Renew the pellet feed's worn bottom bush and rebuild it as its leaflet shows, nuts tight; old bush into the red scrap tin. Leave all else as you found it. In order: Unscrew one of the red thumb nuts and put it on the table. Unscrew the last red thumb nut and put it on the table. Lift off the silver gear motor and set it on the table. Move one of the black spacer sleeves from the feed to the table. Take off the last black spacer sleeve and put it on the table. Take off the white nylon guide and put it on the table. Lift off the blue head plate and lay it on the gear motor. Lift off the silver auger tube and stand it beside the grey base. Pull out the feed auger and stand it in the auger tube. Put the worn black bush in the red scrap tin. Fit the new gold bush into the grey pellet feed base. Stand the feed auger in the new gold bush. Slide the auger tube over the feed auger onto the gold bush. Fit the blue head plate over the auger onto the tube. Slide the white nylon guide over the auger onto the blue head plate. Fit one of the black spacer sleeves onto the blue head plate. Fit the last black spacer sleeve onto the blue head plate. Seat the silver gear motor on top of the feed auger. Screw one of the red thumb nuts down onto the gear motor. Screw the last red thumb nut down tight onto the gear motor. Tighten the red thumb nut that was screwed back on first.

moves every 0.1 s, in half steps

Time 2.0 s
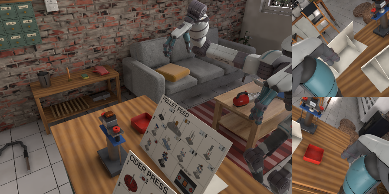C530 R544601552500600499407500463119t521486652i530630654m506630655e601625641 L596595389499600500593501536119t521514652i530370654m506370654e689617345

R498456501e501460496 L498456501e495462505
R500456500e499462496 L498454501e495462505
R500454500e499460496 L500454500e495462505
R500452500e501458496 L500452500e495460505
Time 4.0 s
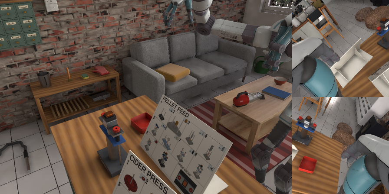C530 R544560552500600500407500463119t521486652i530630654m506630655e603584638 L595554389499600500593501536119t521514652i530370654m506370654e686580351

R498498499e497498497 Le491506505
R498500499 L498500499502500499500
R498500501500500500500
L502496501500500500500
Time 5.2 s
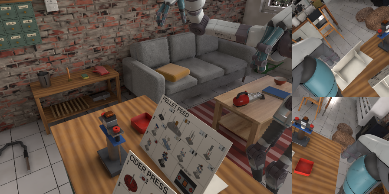C530 R532560553500600500408500462119t521486652i530630654m506630655e592584639 L586554390499600500593501537119t521514652i530370654m506370654e677581354

B536472508
B540469509
L498500501 B544467510
B547465511
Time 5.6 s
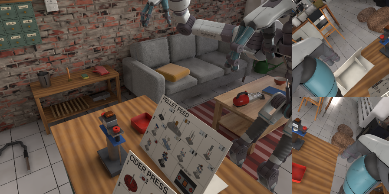C530 R510559553500600500409500459119t521486652i530630654m506630655e569583641 L568553392499600500592501540119t521514652i530370654m506370654e662581358

B550463511
B551462511
B551461511
R500500500 B551461511
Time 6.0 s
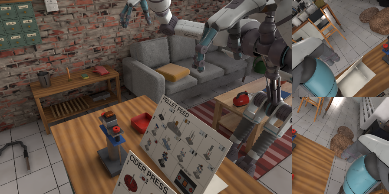C530 R483560553501600500410500456119t521486652i530630654m506630655e540584643 L546554394499600500590500543119t521514652i530370654m506370654e642581363

B550462511
B549464511
B546465510
B543467509
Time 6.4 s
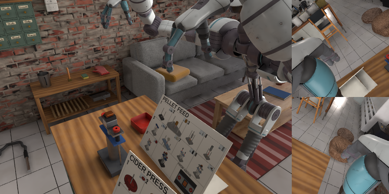C530 R458560553501600500411500454119t521486652i530630654m506630655e511583643 L526554396499600500589500545119t521514652i530370654m506370654e622581367

B539470508
B535474508
B529478507
B524482505
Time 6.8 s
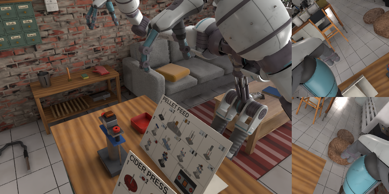C530 R440560552501600500412501452119t521486652i530630654m506630655e491583644 L511554396500600500588500547119t521514652i530370654m506370654e607581370

B518487504
B512491503
hold
hold
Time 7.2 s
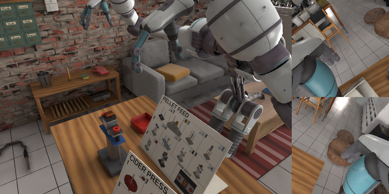C530 R434560551501600500413501451119t521486652i530630654m506630655e483583643 L507554396500600500588500548119t521514652i530370654m506370654e602581371

hold
hold
hold
hold
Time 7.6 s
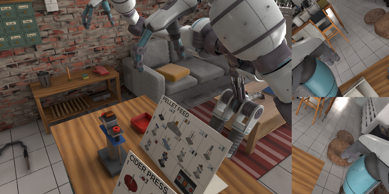C530 R436560551500600500413500451119t521486652i530630654m506630655e483583644 L508554396499600500588501548119t521514652i530370654m506370654e602581371

hold
hold
hold
hold
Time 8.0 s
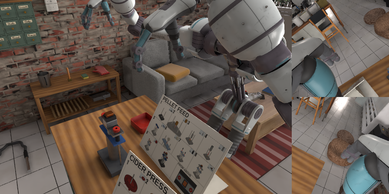C530 R436560551501600500413500451119t521486652i530630654m506630655e483583644 L508554396499600500588500548119t521514652i530370654m506370654e602581371

hold
hold
Ri501500500
Ri502500500m501500500
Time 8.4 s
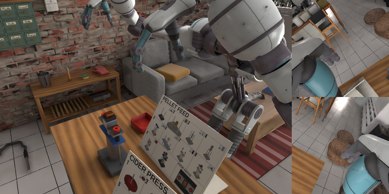C530 R435560551501600500413500451119t521486652i530629654m506630655e483583644 L508554396499600500588500548119t521514652i530370654m506370654e602581371

Ri503500500m503500500
hold
Rm502500500
hold
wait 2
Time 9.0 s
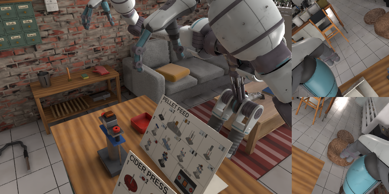C530 R435560551501600500413500451119t521486652i533629654m509630655e483583644 L508554396499600500588500548119t521514652i530370654m506370654e602581371

R502504493500502500500t500502501i501495501m500497500 L504500493e512496497
R504508484t500506501i501491501m500494500e500492500 L510500483500498500500e526488495
R506516469500506500500t500509501i500489500m500491500e500484500 L518500468500496500500e545482491
R508520456500510500500t500511501i500490500m500490500e495488489 L526498453500494500500e561480487
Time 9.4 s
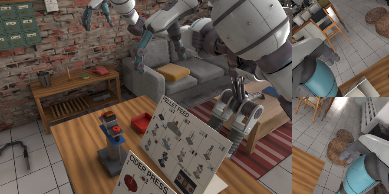C530 R436561548501600500412501453111t521491653i534620655m509624654e483582643 L509553393500600500587500549119t521514652i530370654m506370654e607578370

R511532437500512500500t500511501i500490500m500489500e481500470 L537500433500494500500e586470486
R513540422500514500500i500490500m500489500 L543500417501492502500e594474488
R516546408500516500500i500489500m500489500 L551500407501490502500e578494491
R517548404499518502500t500501498i500489500m500489500e473488447 L552502402501490502500e565506494
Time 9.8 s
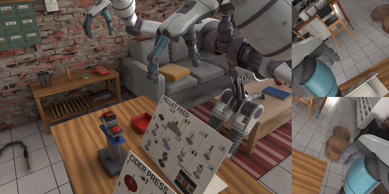C530 R439569533501600500407501463085t522503654i533607655m509610654e478582635 L518553377500600500584500554119t521514652i530370654m506370654e623574368

R516552402501518502500t500505499i500489500m500489500e474480445 L551502401500490500500
R517546404499520502500t500508499i500489500m500489500e478466444 L552496404500488500500
R519552403500518500500t500510500i500489500m500489500e475474432 L551500409500488500500
R517550404498518501500t500510500i500495500m500489500e477472434 L549500414498490501500
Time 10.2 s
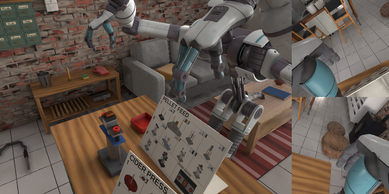C530 R442580513500600500403500476063t522510653i534592655m509596655e473577622 L529554357500600501580500560119t521514652i530370654m506370654e634576367

R516550402498518501500t500511500i500496500m500495500e481462431 L540500427498492501500
R516552402500518500500t500511500m500496500e482458422 L530504444500494500500
R516546402500518500500t500505500i500499500m500499500e486452421 L521496463
R517552404498518501500t500509499i500494499m500493499e487462410 L512500478498498501500
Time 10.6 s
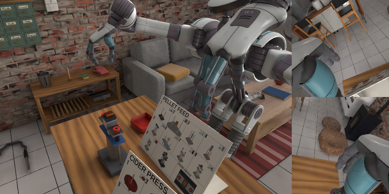C530 R445591492501600500401501489046t522522653i534589655m509589655e469568606 L536553345499600501577500564119t521514652i530370654m506370654e640577367

R519552405498520501500t500501500i500499500m500499500e491462407 L506502490
R519552403500518500500t500503500i500501500e492470398
R516546402499518502500t500501500e499460401
R517552404499518502500t500502500e501474394
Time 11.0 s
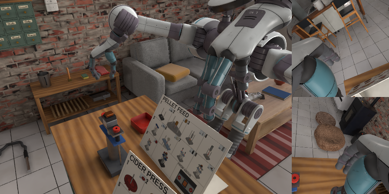C530 R449601472500600500400500504042t522526653i534588654m509588654e468561585 L537553343499600500577501564119t521514652i530370654m506370654e641577367

R518550410500518500500e505478399
R516544417500516500500e510474404 L500496500
R512536432498514501500
R510528447498510501500
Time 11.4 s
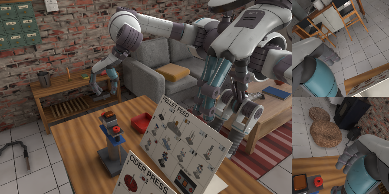C530 R452611455500600500401500516041t522527653i534589654m509588654e469557565 L537554343499600500577501564119t521514652i530370654m506370654e641577367

R507518465500506500500
R502510479501504502500
R502506491
hold
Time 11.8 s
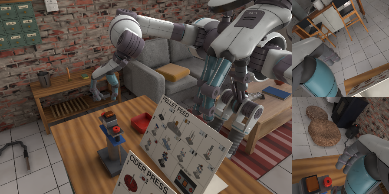C530 R453613450500600501402500519041t522527653i534589654m509588654e470558559 L536554343499600500577501564119t521514652i530370654m506370654e640577367

hold
hold
R498508501
R494518500
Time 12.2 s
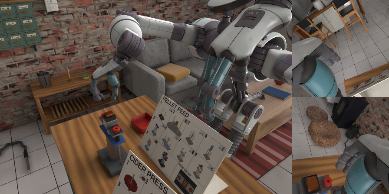C530 R453614450500600500402500519041t522527653i534589654m509588654e470558559 L537554343499600500577501564119t521514652i530370654m506370654e641577367

R488534501
R483548505
R481562505
R481570505
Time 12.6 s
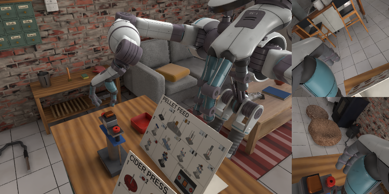C530 R450623450500600501402500519041t522527653i534589654m509588654e469563559 L537554343499600500577501564119t521514652i530370654m506370654e641577367

R487564504
R492550502
R498534501
R500522500
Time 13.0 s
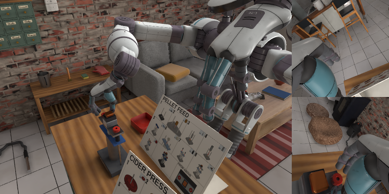C530 R447634451500600501402500519041t522527653i534589654m509588654e467569560 L536554343499600500577501564119t521514652i530370654m506370654e641577367

R502510499
hold
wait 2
Rt500503500i500497500m500497500
Rt500504500i500495500m500495500
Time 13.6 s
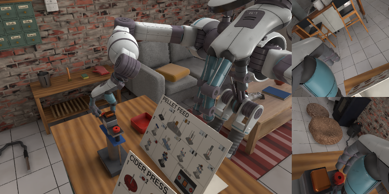C530 R448636451500600501402500519040t522528653i534588654m509588654e467570560 L537554343499600500577501564119t521514652i530370654m506370654e641577367

Rt500504500
Rt500504500i500495500m500495500
Ri500495500m500495500
Rt499503500i500495500m500495500
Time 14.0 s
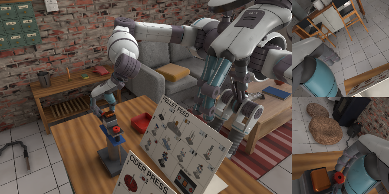C530 R448636451500600501402500519028t522532653i534582655m509581655e467570560 L537554343499600500577501564119t521514652i530370654m506370654e641577367

Rt499504500i500495500m500495500
Ri500495500m500495500
Rt500504500i500499500m500495500
Rt500499500i500501500m500495500
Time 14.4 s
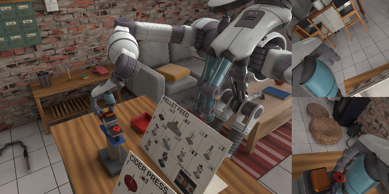C530 R448636451500600501402500519021t521535653i534579655m509575655e467570560 L537554343499600500577501564119t521514652i530370654m506370654e641577367

Rt501504499i499496499m500498499
Rt501515496i499491497m500494496
Rt502521494i498488496m500492495
Ri499489497
R499500498500496500500
R499500498500490500500
